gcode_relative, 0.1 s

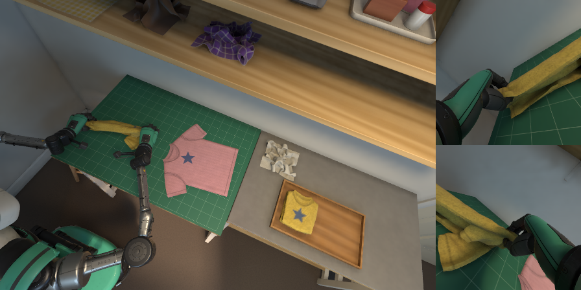R 745 -195 76, 52 22 -82, 77 29 57, 0, tips 18 46 121, 22 62 126, 4 60 124, -13 56 122, -27 58 109. L 680 81 62, 53 7 -84, -82 -19 -53, 0, tips 17 -47 121, 20 -61 126, 4 -59 125, -13 -53 122, -28 -55 109. Base. Camera 325 -625 1007, 48 9 -87, 39 -91 12

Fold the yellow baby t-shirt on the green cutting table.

T1 G91 G1 X-6.1 Y-1.9 Z-3.9 A0.6 B-1.5 C0.0 S0.0
T2 G91 G1 X-3.5 Y-1.3 Z-2.6 A0.4 B-1.3 C0.0 S0.0
